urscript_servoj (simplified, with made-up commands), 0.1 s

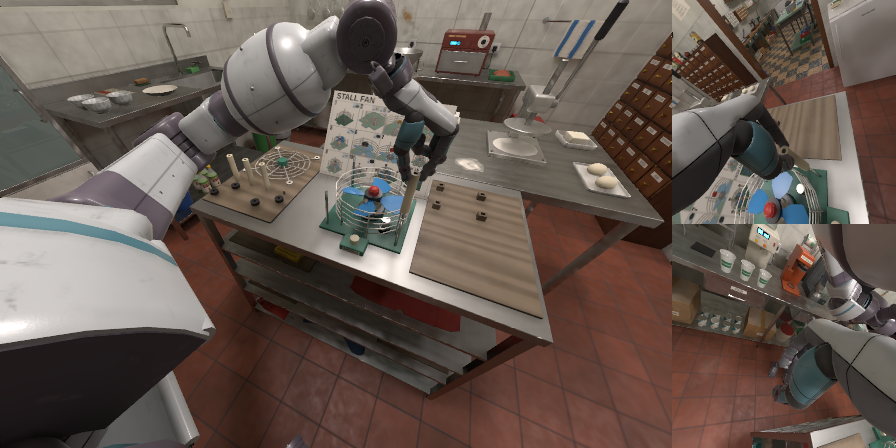R joints 166 53 -135 89 -46 116 33, 620 -439 284, 0 0 -100, -100 9 0, 36, tips 21 30 153, 30 86 155, 6 86 155. L joints 95 64 -41 126 84 -80 16, 617 225 245, 2 0 -100, -76 64 -2, 4, tips 23 -40 153, 24 -73 155, 9 -56 79. Torso joints 362. Base. Head 45 45. Camera 215 58 494, 50 50 -70, 71 -71 0
right: servoj([2.9056, 0.9318, -2.3602, 1.5583, -0.8018, 2.0183, 0.5700])
right: rq_move(179)
right: set_thumb([0.021, 0.030, 0.153])
right: set_index([0.030, 0.086, 0.155])
right: set_middle([0.006, 0.086, 0.155])
left: servoj([1.6656, 1.1248, -0.7130, 2.2044, 1.4657, -1.3998, 0.2829])
left: rq_move(247)
left: set_thumb([0.023, -0.040, 0.153])
left: set_index([0.024, -0.073, 0.155])
left: set_middle([0.009, -0.056, 0.079])
set_torso([0.362])
set_base([0.000, 0.000, 0.0000])
set_head([0.7835, 0.7799])

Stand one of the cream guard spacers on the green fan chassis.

left: servoj([1.6480, 1.1356, -0.7080, 2.2094, 1.4605, -1.3739, 0.2772])
left: rq_move(255)
left: set_thumb([0.025, -0.058, 0.147])
left: set_index([0.027, -0.054, 0.148])
left: set_middle([0.009, -0.055, 0.080])
set_base([0.000, 0.000, -0.0001])
set_head([0.7814, 0.7799])
